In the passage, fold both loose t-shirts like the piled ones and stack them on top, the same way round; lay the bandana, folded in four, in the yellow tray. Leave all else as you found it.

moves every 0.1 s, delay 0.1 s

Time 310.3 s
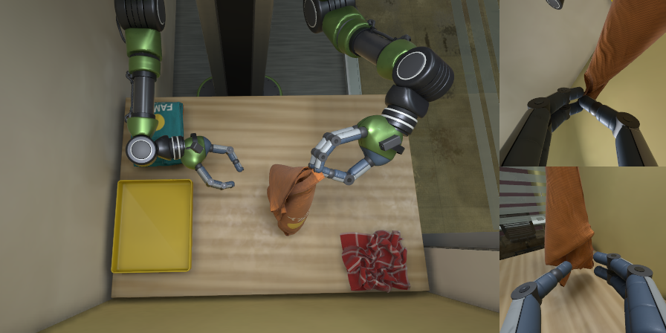C577 R493702290584522451451493413031t500475645i512524647m488524647e438666385 L535635280410509458541547422000t500504641i512493645m488495644e552666387

R501499503 L502501503499510501500
R501498503501498500500t500499500m500501500 L502500504498509501500
R501498504501498499500 L502501504498509501500
R501498504501498499500i500501500m500501500 L502500503498509501500
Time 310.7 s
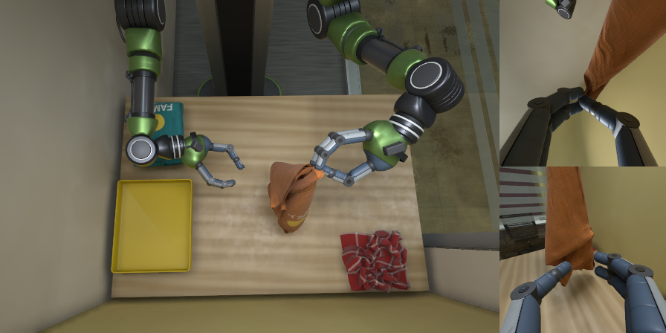C577 R494701291585522453453493412033t500474645i512525647m488525647e438666385 L535636281405508470531546417000t500504641i512493645m488495644e554665382

R501499504 L502501503499509501500
R501499504500498500500t500499500i500501500m500501500 L502500503499509502500
R501499504500498500500 L502500504498509502500
R501499504501498500500i500501500m500501500 L502501504498509502500
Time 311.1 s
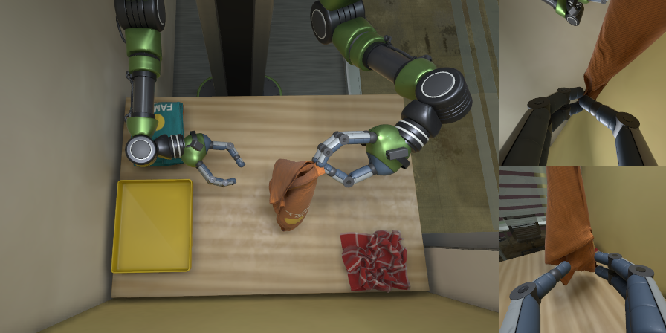C577 R494700292587522455455494411035t500473645i512526647m488526647e438666385 L536636282402505482519545413000t500504641i512493645m488495644e557664377

R501499504501498500500 L502501503498509501500
R502498504t500499500i500501500m500501500 L502500503498508501500
R502498504500498500500 L501500503498508502500
R502499505i500501500m500501500 L501500504498508502500
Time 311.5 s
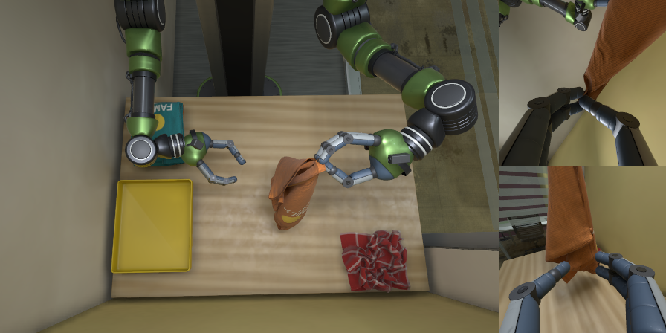C577 R495700293588522457457495410036t500473646i512526647m488526647e438666385 L537636283400504491510543410000t500503641i512493645m488495644e558663375

R501499504501498500500 L501501504498508502500
R501499504t500499500i500501500m500501500 L502501504498508502500m500511495
R502498504500498499500 L502500503498508502500
R502498505500498499500i500501500m500501500 L502501503498508502500
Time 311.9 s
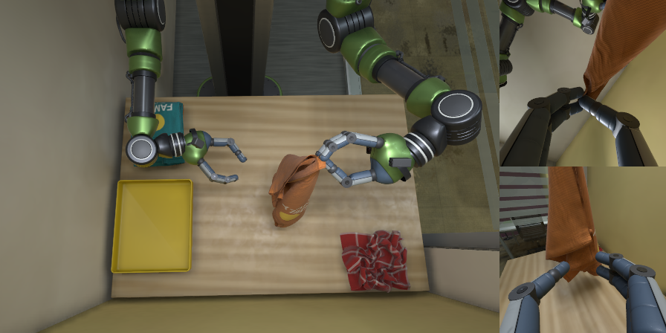C577 R495699294588523459459496409038t500472646i512527647m488527647e438666385 L537635284400501501500541409000t500503641i512493645m488495644e560662371

R502499505500498500500 L501501503498508502500
R502499504501498500500t500499500i500501500m500501500 L501501503498508502500
R502499504 L501500503498508501500
R502498504501498500500i500501500m500501500 L501500503498508501500
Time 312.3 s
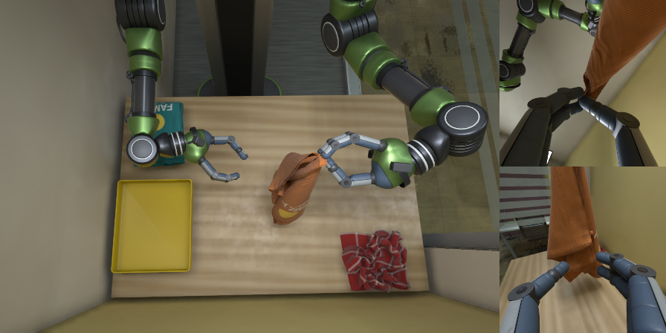C577 R496699296589522461461496408040t500471646i512528647m488528647e438666385 L538636285401498511489539409000t500503641i512493645m488495644e561661368

R502499504500498500500 L501500504499508502500
R502499504500498500500t500499500i500501500m500501500 L501501504499508502500
R502499505 L501501504499508502500
R502499505500498500500t500499500i500501500m500501500 L501500503498508502500
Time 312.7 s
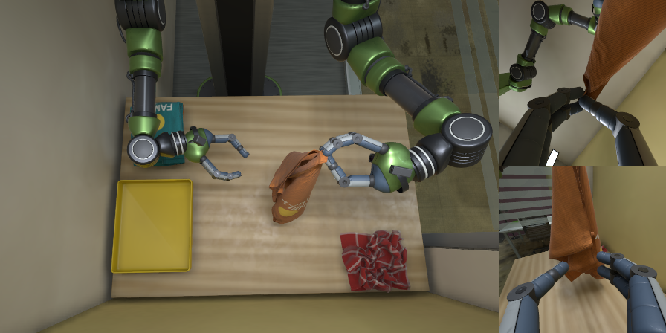C577 R497698297590523463463497407041t500470646i512529647m488529647e438666385 L538636286402496521479537409000t500503641i512493645m488495644e563660364

R502499505 L501500503498508502500
R502499504501498500500t500499500i500501500m500501500 L501501503498508502500
R502499504 L502501503499508501500
R502499504501498499500t500499500i500501500m500501500 L501501504499508501500
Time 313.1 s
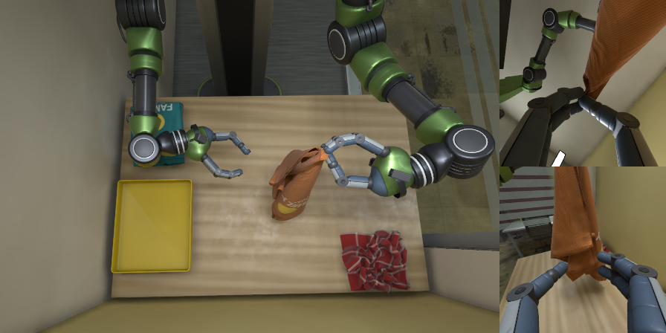C577 R498697298591523466465498406043t500469646i512530647m488530647e439666385 L539636287405494532468534412000t500503641i512493645m488495644e564658360

R502499504500498499500 L501500504499508502500
R503499504t500499500i500501500m500501500 L501500504499508502500
R503499505500498500500 L501500503499508502500
R503499505t500499500i500501500m500501500 L501501503499508502500
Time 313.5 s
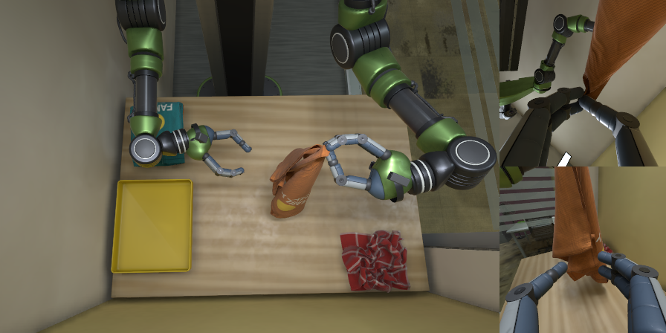C577 R499697299592522467467498406044t500469646i512530647m488530647e439666385 L540636288409493540460533414000t500503641i512493645m488495644e565657357

R503499505500498500500 L501500503499509502500
R503499505500498500500t500499500i500501500m500501500 L501501503499509501500
R503499504 L500500503500508501500
R503499504501498500500t500499500i500501500m500501500 L500500504500508502500
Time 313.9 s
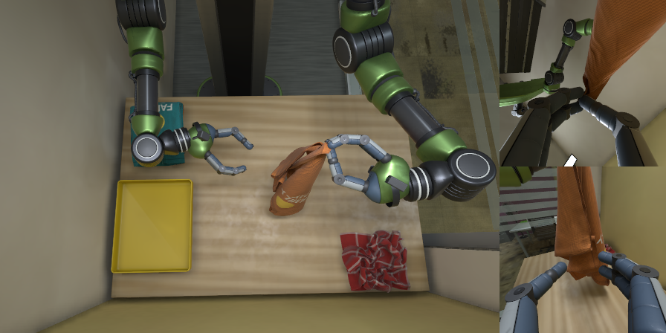C577 R500696301593523470469498405046t500468646i512531647m488531647e439666385 L540636289414492550450531419000t500503641i512493645m488495644e566654353

R503499505 L500501504500508502500
R503499505500498499500t500499500i500501500m500501500 L501501504500509502500
R503499505500498499500 L501500503500509502500
R503499504i500501500m500501500 L501501503500509502500
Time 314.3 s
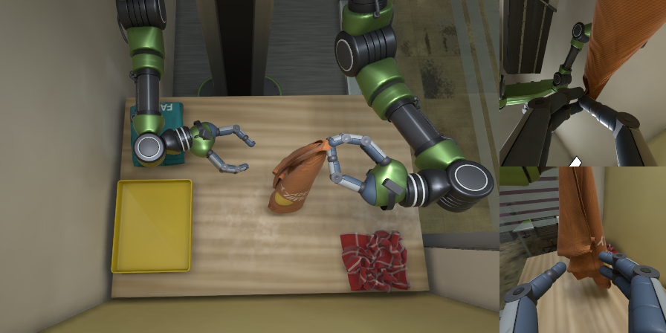C577 R501696302593523472471499404048t500467645i512532647m488532647e439666385 L541636290419490558442530424000t500503641i512493645m488495644e566653350

R502499504 L500501503500508502500
R502499504500499500500 L500500503501507501500
R502500504 L500500503501506501500
R502500503500499500500 L500500503
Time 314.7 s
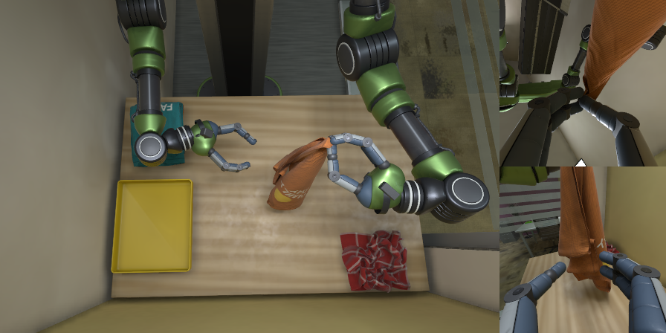C577 R502695303594522473473500404049t500467645i512532647m488532647e439666386 L541636291426487566434529431000t500503641i512493645m488495644e566651347

L500501502500502501500
L500501502500501500500
hold
hold
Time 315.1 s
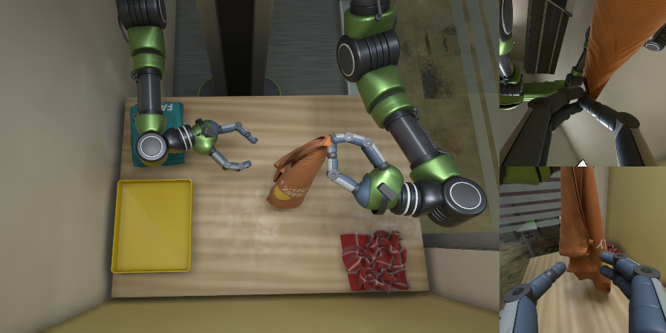C577 R503695304594522474473500404049t500467645i512532647m488533647e439666385 L541636291429486569431529434000t500503641i512493645m488495644e566650346

L499500501
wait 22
R501501500500499500500
R503502498t500501500i500499500m500499500
R506503496500499499500t500504499i500497499m500497499
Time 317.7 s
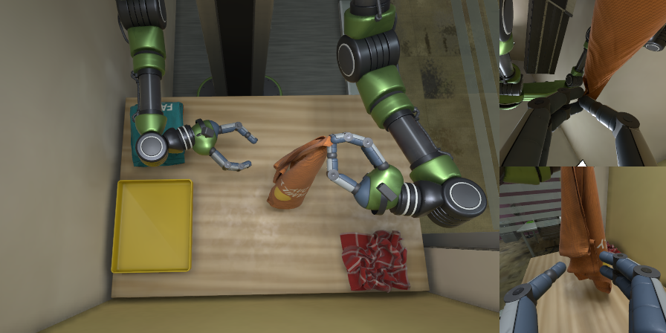C577 R503695303594522474474500404049t500467645i512532647m488533647e439666385 L541636291429486569431529434000t500503641i512493645m488495644e566650345

R509503495500499498500t500503500i500497500m500497500
R512504494500498498500t500505499i500495499m500496499
R513504493499497498500t500502500i500497500m500498500
R514505493499496498500t500503500i500497500m500497500
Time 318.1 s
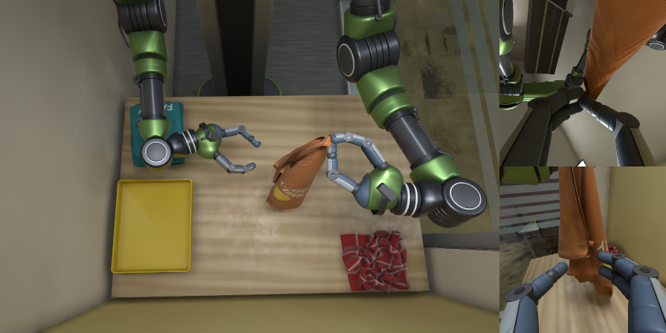C577 R506696301595521476475500403042t500470645i512529646m488530646e440665382 L541636291429486569431529434000t500503641i512493645m488495644e566650345

R515505494499496498500t500508498i500494499m500494499
R515505495500496498500t500501500i500499500m500499500
R515505495500495498500t500505499i500496499m500496499
R515505496500494497500t500498502i500500501m500500501
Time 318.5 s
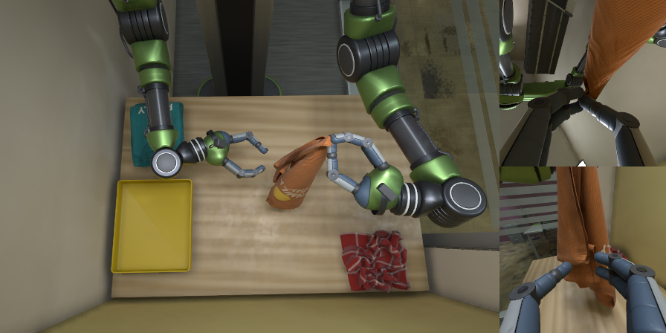C577 R512697299596518481480500402032t500476644i512525646m488525646e441664375 L541636291429486569431529434000t500503641i512493645m488495644e566650345

R516504497499494497500t500502500i500498500m500499500
R517504498499495498500t500498501i500501501m500500501
R517504499
R517503501
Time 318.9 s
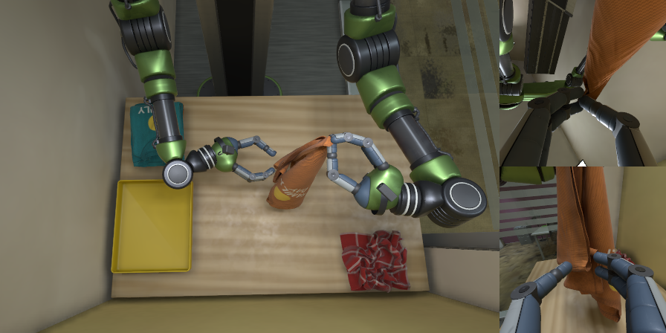C577 R518699297598514487487500401031t500476645i512524646m488525646e444662367 L541636291429486569431529434000t500503641i512493645m488495644e566650346

R515502502
R513501505t500499500
R510501508
R506500509
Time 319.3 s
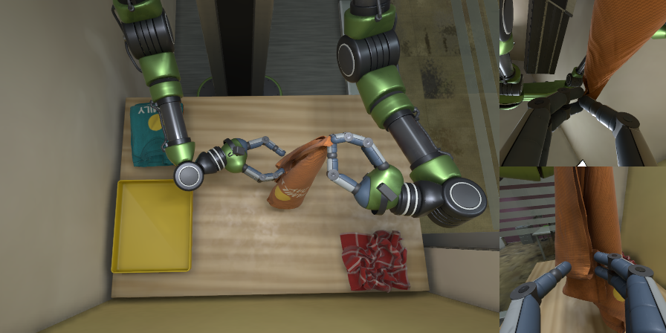C577 R523699298598514488488500401033t500474645i512525647m488525647e446662365 L541636291429486569431529434000t500503641i512493645m488495644e566650346

R504500508
R501500505500500499500
R500501503
hold
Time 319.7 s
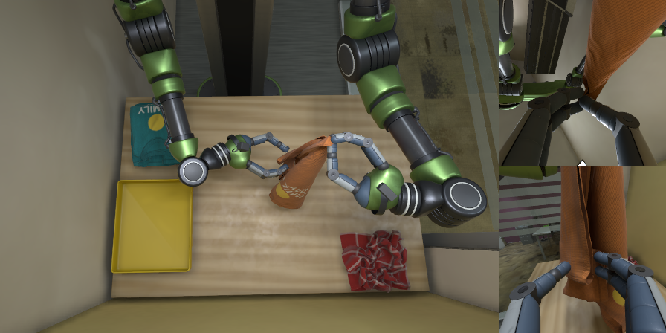C577 R525699300598514488488500401034t500474645i512525647m488525647e446662367 L541636291429486569431529434000t500503641i512493645m488495644e566650346

hold
hold
hold
hold
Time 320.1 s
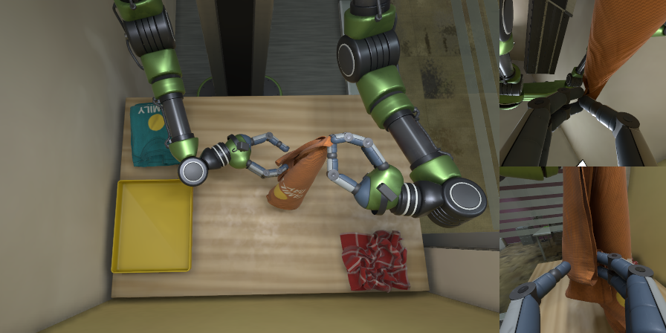C577 R525699300598514488488500401034t500474645i512525647m488525647e446662367 L541636291429486569431529434000t500503641i512493645m488495644e566650346

hold
hold
R500500501
hold
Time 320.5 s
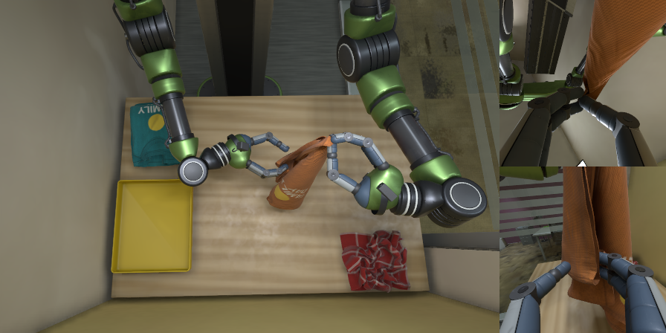C577 R525699300598514488488500401034t500474645i512525647m488525647e446662367 L541636291429486569431529434000t500503641i512493645m488495644e566650346

hold
hold
hold
hold
hold
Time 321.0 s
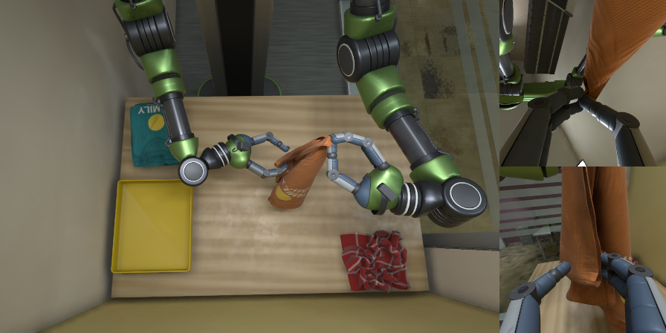C577 R525699300598514488488500401034t500474645i512525647m488525647e446662367 L541636291429486569431529434000t500503641i512493645m488495644e566650346

hold
hold
hold
hold
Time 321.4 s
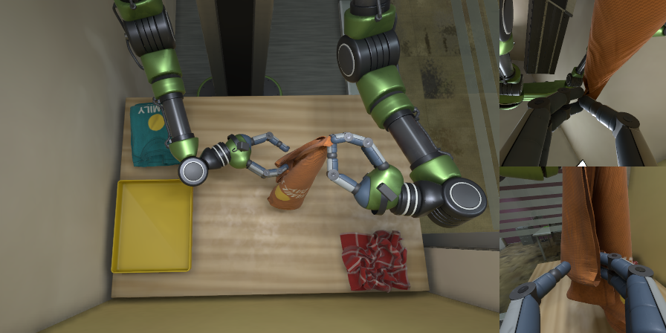C577 R525699300598514488488500401034t500474645i512525647m488525647e446662367 L541636291429486569431529434000t500503641i512493645m488495644e566650346

hold
hold
hold
hold
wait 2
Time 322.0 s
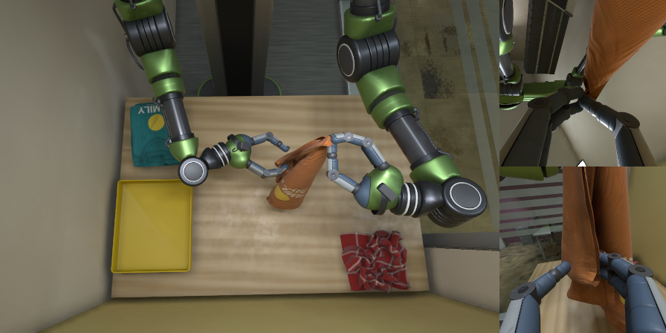C577 R525699300598514488488500401034t500474645i512525647m488525647e446662367 L541636291429486569431529434000t500503641i512493645m488495644e566650346

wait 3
Ri500499500m500499500
R499501500t500502500i500498500m500498500
Rt500508498i500494499m500494499
R499501499t500505500i500495500m500495500
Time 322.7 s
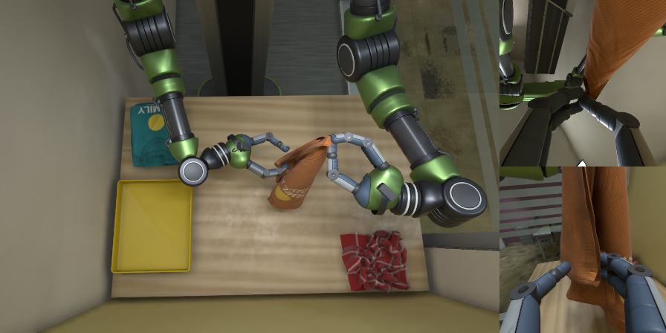C577 R525699300598514488488500401032t500475645i512524647m488524647e446662367 L541636291429486569431529434000t500503641i512493645m488495644e566650346

R499500499t500504500i500495500m500495500
R499500498t500503501i500496500m500496500
Rt500504500i500495500m500496500
R499501499t500504500i500495500m500496500
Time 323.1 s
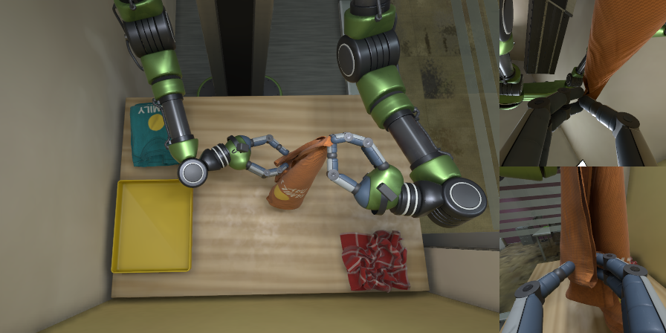C577 R525699299598514488488500401020t500481645i512518646m488518646e446662367 L541636291429486569431529434000t500503641i512493645m488495644e566650346

R499501499t500504500i500496500m500496500
R499500498t500504500i500495500m500496500
R499500498t500504500i500495500m500496500
Rt500504500i500495500m500496500
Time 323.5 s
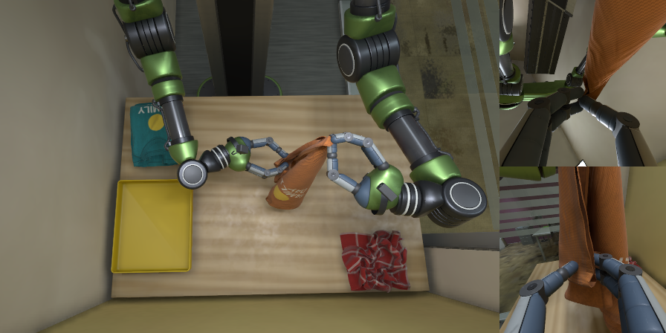C577 R525699299598514488488500401010t500486645i512512647m488513646e446662366 L541636291429486569431529434000t500503641i512493645m488495644e566650346

R499501499t500504500i500495500m500496500
Rt500504500i500495500m500495500
Rt500504500i500495500
Rt500504500i500495500m500495500
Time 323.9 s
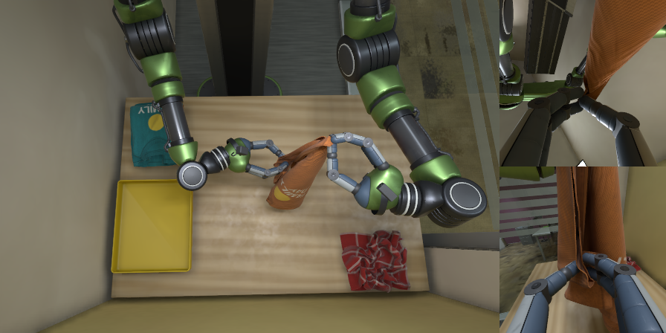C577 R525699298598514488488500401000t500490645i512507647m488508647e446661365 L541636291429486569431529434000t500503641i512493645m488495644e566650346

Rt500504500i500495500m500495500
Rt500505500i500495500m500495500
Rt500506500i500495499m500494500
Rt500509496i500492496m500493497
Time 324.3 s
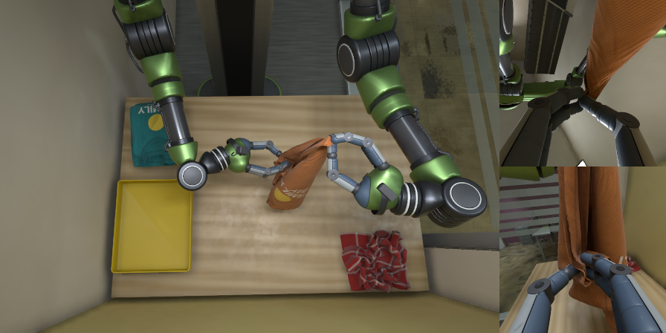C577 R525699298598514488488500401000t500491647i512505648m488506648e446661365 L541636291429486569431529434000t500503641i512493645m488495644e566650346

Rt500518491i500484492m500485493
Rt500526484i500478488m500478488
Ri500478488
hold
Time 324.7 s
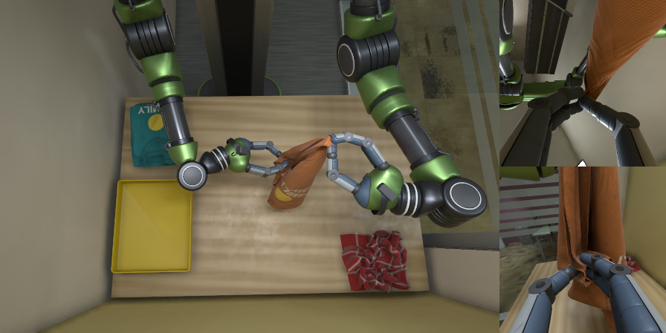C577 R525699298598514488488500401000t500493646i512504648m488505648e446661365 L541636291429486569431529434000t500503641i512493645m488495644e566650346

hold
hold
hold
hold
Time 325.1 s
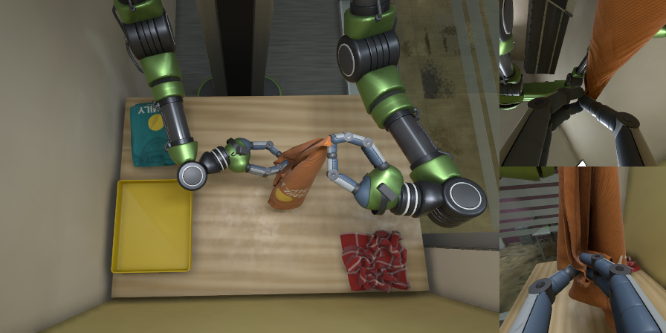C577 R525699298598514488488500401000t500493646i512504648m488505648e446661365 L541636291429486569431529434000t500503641i512493645m488495644e566650346

hold
R498500501 L500500501500499500500
R497499501499501500500 L500500502499498499500
R494498502499502501500 L500500502499496498500
R493498502499503501500 L499500502499494498500
R491497502498504501500 L499501502499492497500
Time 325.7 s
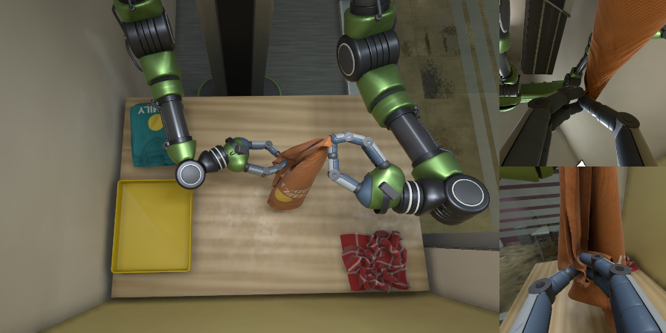C577 R523699298598515486486499401000t500493646i512504648m488505648e445662367 L541636291425488566434530431000t500503641i512493645m488495644e566651347

R490497501498505501500 L499501502500491497500
R489496501498505501500 L499501502500491497500
R489496501498505501500 L499500502500491497500
R489496501497504500500 L499501502500491497500
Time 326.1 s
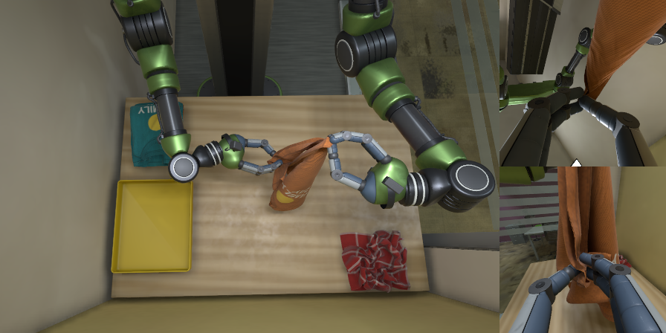C577 R520698298597516481481497402000t500493646i512504648m488505648e444663371 L541636291419491558443532425000t500503641i512493645m488495644e566653350

R489496501497504500500 L499501502500491497500
R489496501497504501500 L499501502501491498500
R489496501497505501500 L499500502501491498500
R490496501497505501500 L499500502502491498500
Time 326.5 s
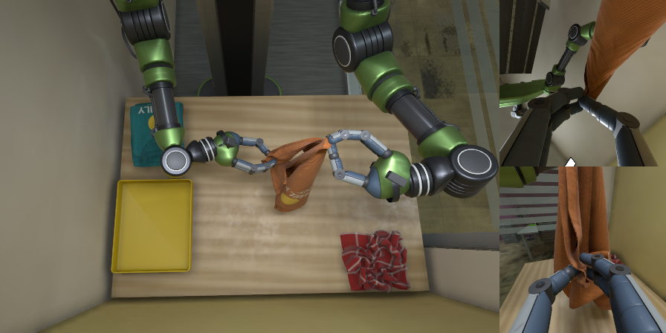C577 R516696298596516475476493403000t500493646i512504648m488505648e442664376 L541636291413494548452534419000t500503641i512493645m488495644e566655355

R490496501497505501500 L499501502502491497500
R490495501497504502500 L499501502502491497500
R489495501497504502500 L499501502502491498500
R490495500497504501500 L499501502502491498500
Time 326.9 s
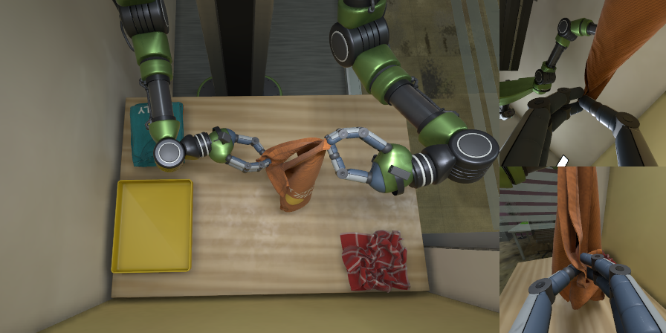C577 R513694298594516469471489405000t500493646i512504648m488505648e441665381 L541636291408496538463537415000t500503641i512493645m488495644e565657359

R490496501497504501500 L500501502503491498500
R490495501497504501500 L500501502503492497500
R490495501496504502500 L499501502503492497500
R490495501496504502500 L499501502503492497500
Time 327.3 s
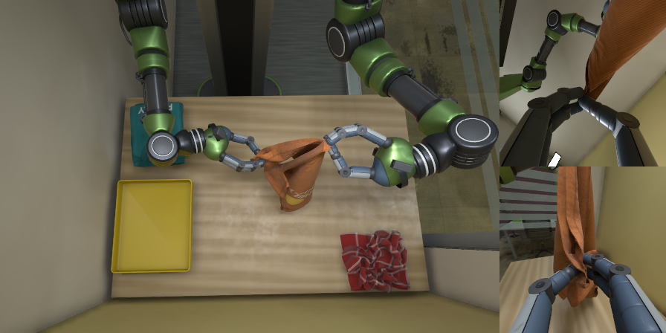C577 R509692297592517464466485407000t500493646i512504648m488505648e440666385 L540636291404497528474541413000t500503641i512493645m488495644e564659364

R491495500496504502500 L499501502504492498500
R491494500497504502500 L500501502504492498500
R491495501497504502500 L500501502504492497500
R490495500496504502500 L500500502504491497500
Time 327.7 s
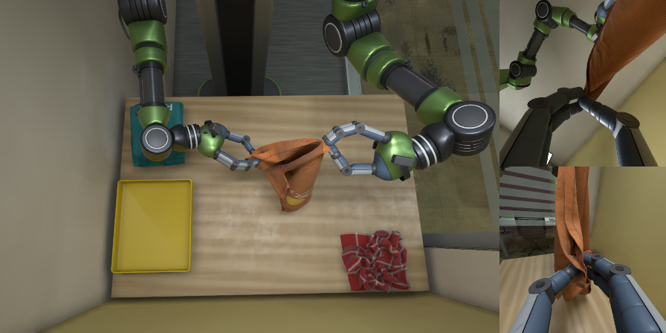C577 R506690297589517459462480410000t500493646i512504648m488505648e439666389 L540637291402499518484546413000t500503641i512493645m488495644e562661368

R490494500496503502500 L499501502504491497500
R491494500496503503500 L499501502504491497500
R491494500496504503500 L500501502504492497500
R491494500495504503500 L500501502504491497500
